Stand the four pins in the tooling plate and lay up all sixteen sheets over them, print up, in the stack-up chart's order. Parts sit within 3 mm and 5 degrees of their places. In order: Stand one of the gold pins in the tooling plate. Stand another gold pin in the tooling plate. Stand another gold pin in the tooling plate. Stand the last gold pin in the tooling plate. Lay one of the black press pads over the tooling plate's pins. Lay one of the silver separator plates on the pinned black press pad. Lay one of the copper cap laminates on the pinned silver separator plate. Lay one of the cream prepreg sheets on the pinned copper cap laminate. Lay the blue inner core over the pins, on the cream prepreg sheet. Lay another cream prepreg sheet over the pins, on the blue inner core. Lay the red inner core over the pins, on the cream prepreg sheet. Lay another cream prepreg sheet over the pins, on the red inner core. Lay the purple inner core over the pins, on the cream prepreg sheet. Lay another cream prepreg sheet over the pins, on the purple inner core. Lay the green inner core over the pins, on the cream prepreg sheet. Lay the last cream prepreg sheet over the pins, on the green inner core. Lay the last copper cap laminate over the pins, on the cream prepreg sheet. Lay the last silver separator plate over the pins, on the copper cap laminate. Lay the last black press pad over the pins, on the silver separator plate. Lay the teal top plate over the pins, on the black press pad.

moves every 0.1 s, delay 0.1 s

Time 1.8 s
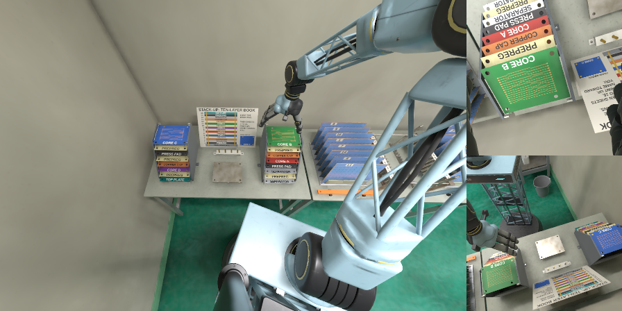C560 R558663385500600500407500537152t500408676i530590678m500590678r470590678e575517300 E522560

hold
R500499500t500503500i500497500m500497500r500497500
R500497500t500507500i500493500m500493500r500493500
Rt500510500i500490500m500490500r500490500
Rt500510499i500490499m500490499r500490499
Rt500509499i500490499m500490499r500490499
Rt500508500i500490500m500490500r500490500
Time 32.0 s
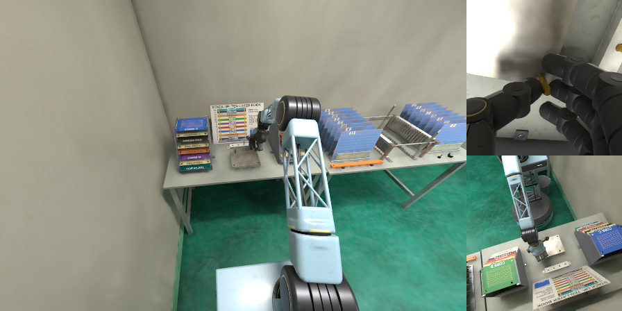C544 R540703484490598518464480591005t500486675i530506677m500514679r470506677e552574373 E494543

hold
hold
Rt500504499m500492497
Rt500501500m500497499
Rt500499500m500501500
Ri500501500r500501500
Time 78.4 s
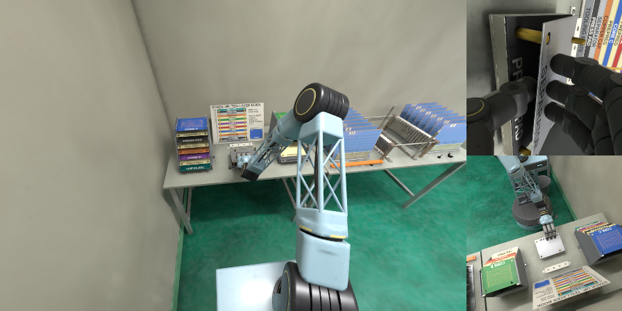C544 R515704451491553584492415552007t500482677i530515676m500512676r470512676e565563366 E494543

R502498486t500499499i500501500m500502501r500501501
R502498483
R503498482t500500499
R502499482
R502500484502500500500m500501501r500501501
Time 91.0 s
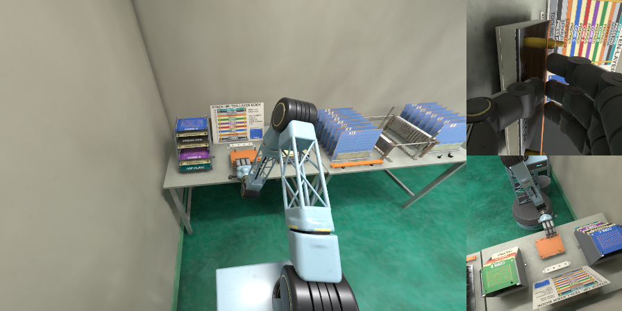C544 R513705447487522597497403522000t500490675i530509678m500509677r470510677e551577375 E494543

R500498500t500500499i500501499m500501499r500501499
R500498499m500501500r500501500
R501498496499500500500t500495500i500505500m500505500r500505500
R501499492497501500500t500494500i500506500m500506501
R502499489t500493501m500505501
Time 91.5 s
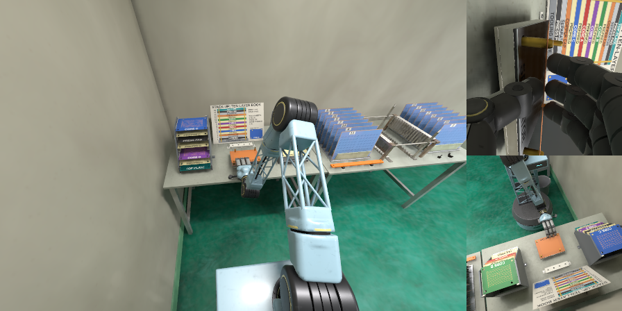C544 R513704446488523596496403523004t500486675i530513678m500513677r470513677e551575374 E494543

R501499486498500500500t500494500
R500495482t500497500r500502500e503493497
R497488480t500499500e501488494
R487482486501500500500t500501500e493485492
R475478496e485482490
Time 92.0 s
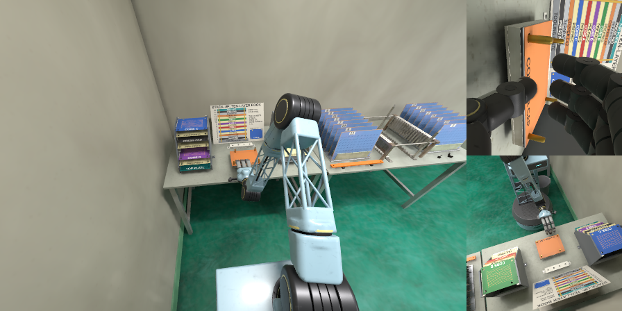C544 R513702438488526596497403526013t500480676i530517678m500516678r470516677e551572372 E494543

R463473505501501500500e479481489
R456470509
R453470511
R452470512
R451470512
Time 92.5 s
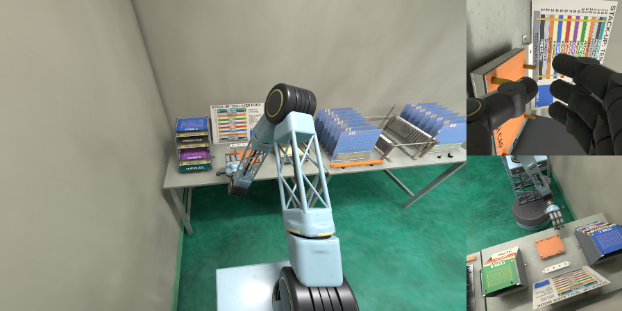C544 R495688440488525596497403524012t500481676i530517678m500516678r470517677e541562366 E494543

R451472512
R451473512499500500500e481487487
R451474512498500500500e482488487
R450474512497499500500e481488487
R449475511497499500500e480490488
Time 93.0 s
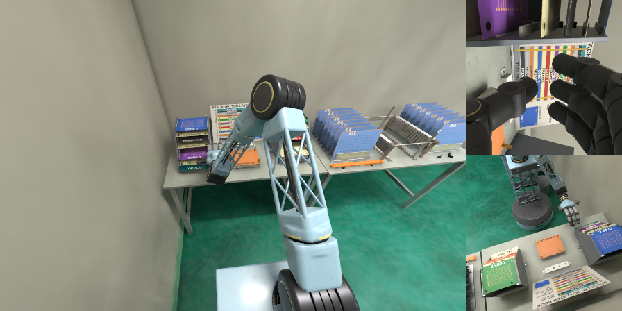C544 R469674446489526596497403526012t500481676i530517678m500516678r470517677e530554359 E494543

R449475512496500499500e480493489
R450476512496500499500
R450480513494500500500
R453485513493500500500
R457492513491500499500
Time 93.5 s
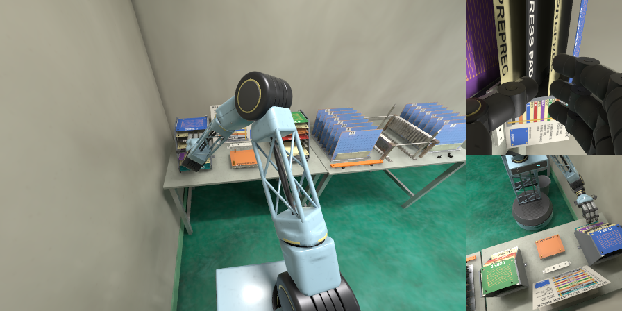C544 R443662452489533594496406533012t500481676i530517678m500516678r470517677e519551354 E494543

R463497512490499498500
R473500510491499499500
R483500507494499500500
R492500503497500500500
hold
